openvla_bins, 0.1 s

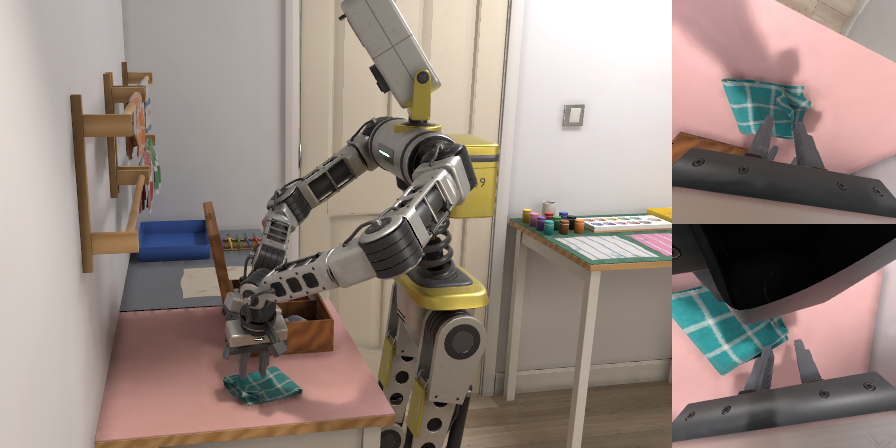R -207 271 1524, -34 94 9, -87 -27 -41, 30. L -165 291 1460, -13 82 55, -94 8 -34, 29. Base. Camera 716, 2 -97 -25

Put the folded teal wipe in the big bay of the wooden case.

129 126 127 128 128 128 69 128 126 126 127 128 128 68 128 128 128
